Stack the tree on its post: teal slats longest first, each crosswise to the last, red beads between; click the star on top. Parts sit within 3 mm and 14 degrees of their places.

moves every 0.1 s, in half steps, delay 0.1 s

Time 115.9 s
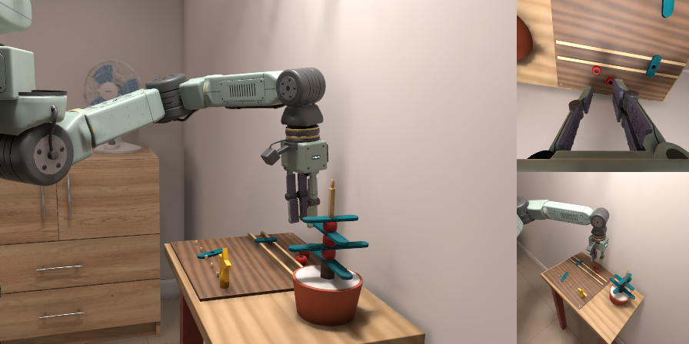C510 R525566491508600505452500588034e450511544

R500538520
R502528509
R501514502
hold
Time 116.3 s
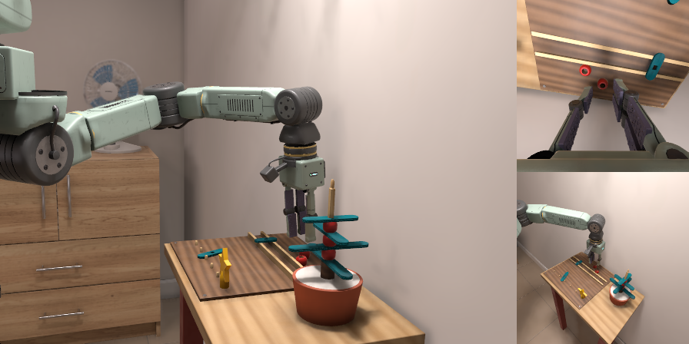C510 R525573495509599505451500587034e448516547

hold
hold
R502512499
R503524500499498498500
R503532500
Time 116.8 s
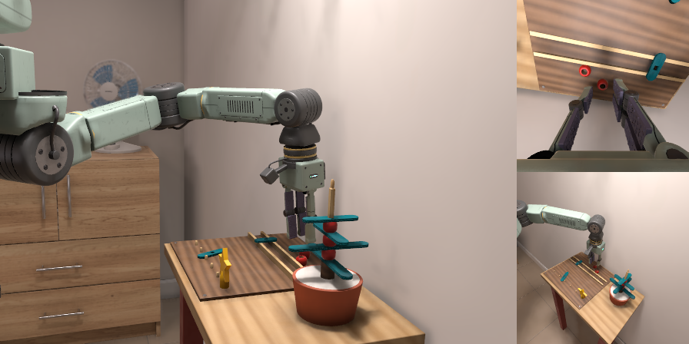C510 R525574495509599505451500587034e448516547

R504532502
R502528503
R501522502
hold
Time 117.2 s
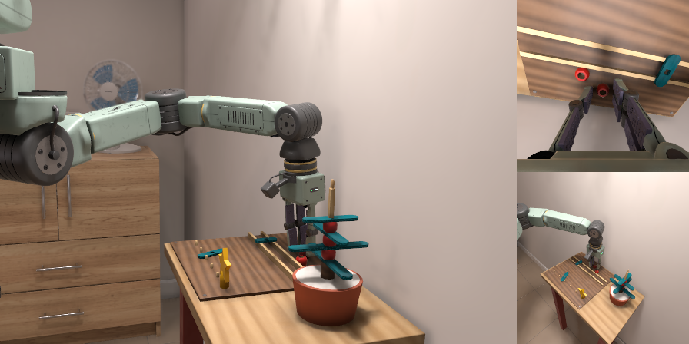C510 R526581495509599505451500587034e448519547

hold
R500500500
R500500500500500500481
hold
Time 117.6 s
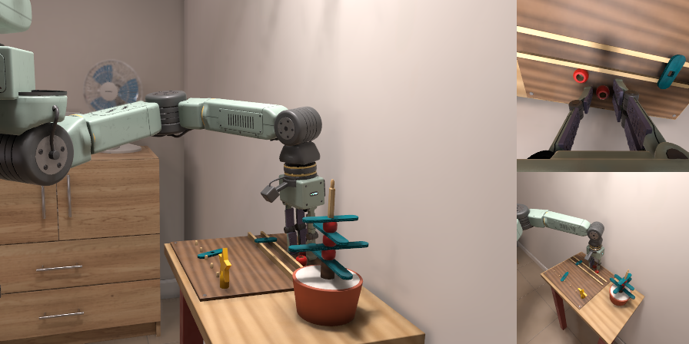C510 R526582495509599505451501587033e448520547

hold
hold
hold
hold
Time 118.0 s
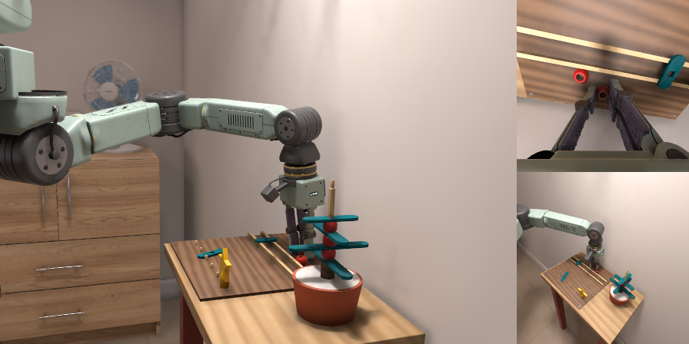C510 R526582495509599505451501587020e448520547

hold
R500500500500500500490
hold
hold
hold
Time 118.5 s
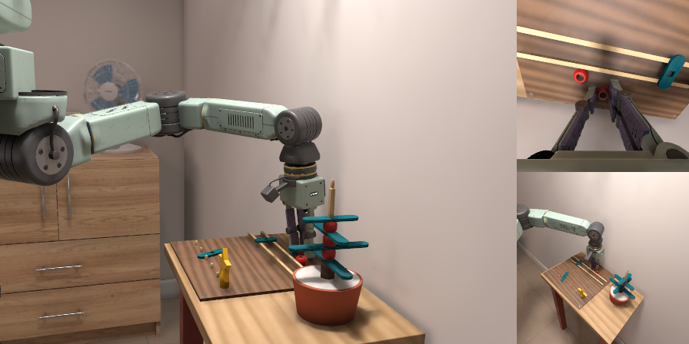C510 R526582495509599505451501587020e448520547

hold
R500480500
R498460497
R499444486
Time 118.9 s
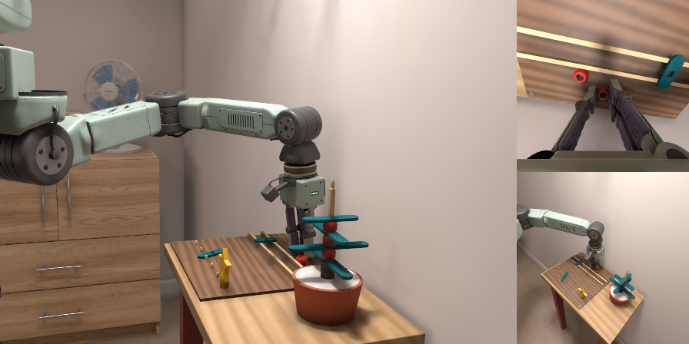C510 R526581495509599505451501587019e448519547

R502436473
R505426459
R505418449
R507414445
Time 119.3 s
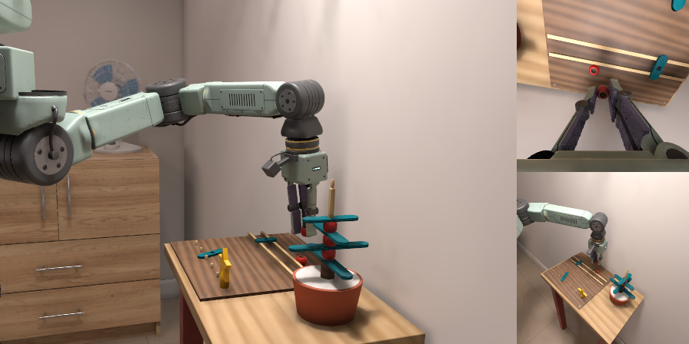C510 R526567490509599505451501587019e450512544

R507416445
R505416446
R505416444
R506418441
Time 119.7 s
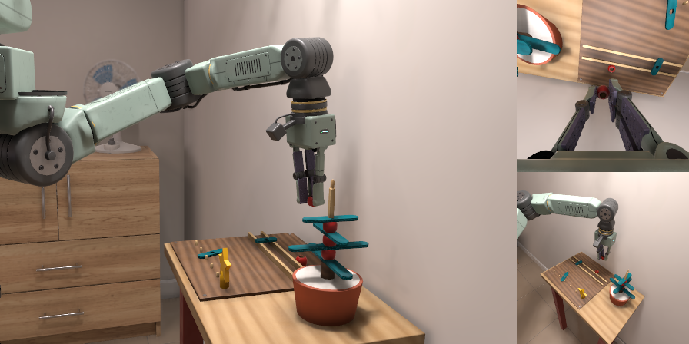C510 R527549478509599505451500587019e456503536

R507426435
R507440425
R507454415
R509472408
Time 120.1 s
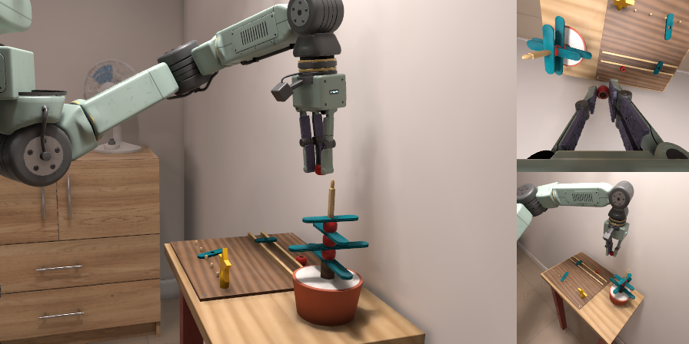C510 R528533464509599505451500587019e463494525

R509488408
R509498421
R507500435
R504500455
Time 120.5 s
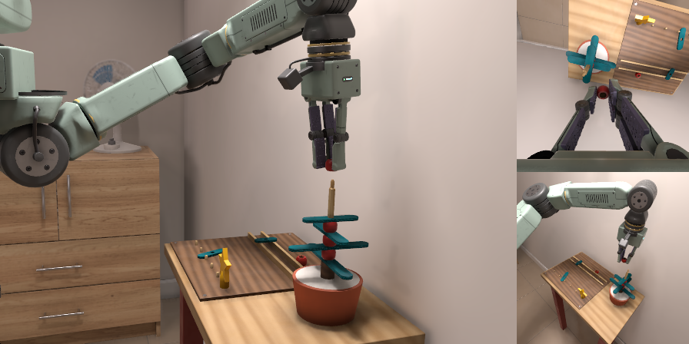C510 R530529445509599505451500587019e471491510

R503500470
R502500486
hold
hold
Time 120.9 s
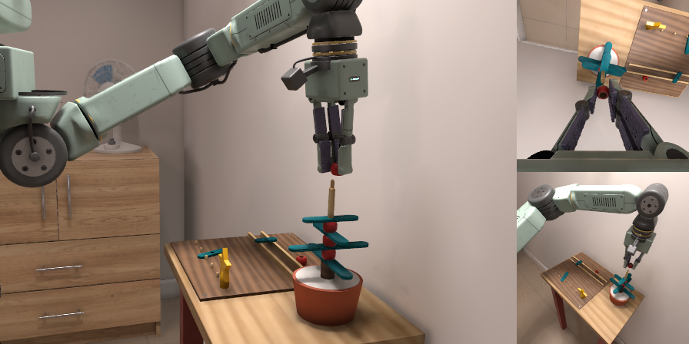C510 R531529438509599505451500587019e473491505

R492504496
R486508491
R488512494
R496514498
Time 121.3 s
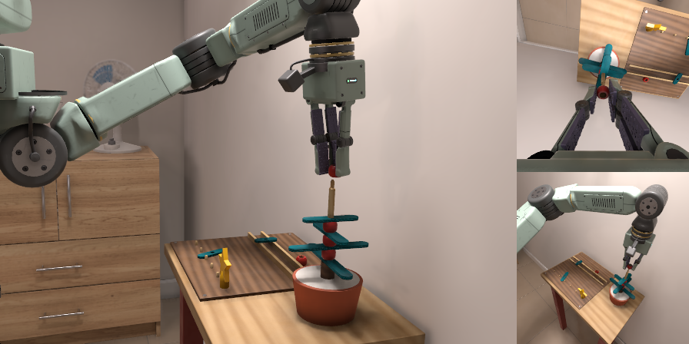C510 R529530437510599505451501587019e473491506

R500516500
R500516500
R500514500
R500514500
